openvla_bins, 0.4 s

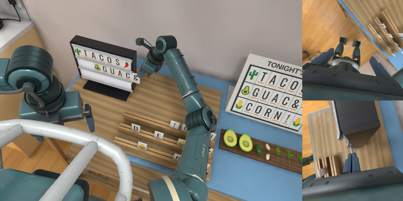R -48 -116 884, -49 41 77, 30 -75 59, 1. L -208 75 495, -6 60 80, 97 -15 19, 110. Base. Camera 832, 7 -60 -80

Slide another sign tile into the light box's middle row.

114 124 130 129 127 129 1 128 128 128 128 128 128 255 128 128 128
